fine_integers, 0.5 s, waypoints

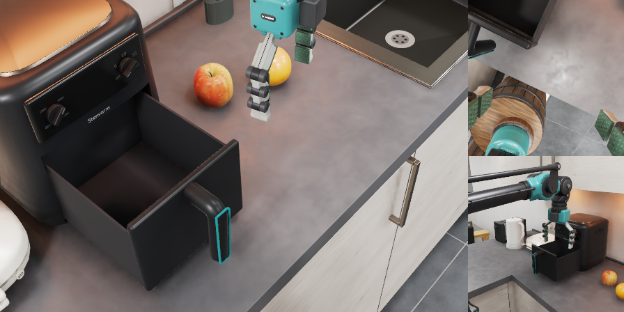R 624 -20 259, -1 1 -100, 24 -97 -2, 116. Camera 222 472 819, 48 -47 -74, -73 -68 -5
62357,-1995,25893,-31031,-3825,76,11599

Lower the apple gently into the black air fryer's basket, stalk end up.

76387,-11590,15445,-30913,-5458,-46,11600
